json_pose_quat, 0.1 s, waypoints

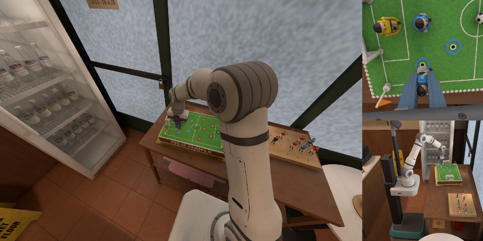R 436 380 126, 0 0 -100, 10 -100 0, 12. Base. Camera -3 181 679, 64 26 -72, 38 -92 0
{"arm": {"position": [0.436, 0.380, 0.126], "rotation": [0.000, -0.999, -0.050, -0.001], "gripper": 0.012}, "base": [0.000, 0.000, 0.000]}

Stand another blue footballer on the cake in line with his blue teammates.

{"arm": {"position": [0.437, 0.381, 0.109], "gripper": 0.009}}
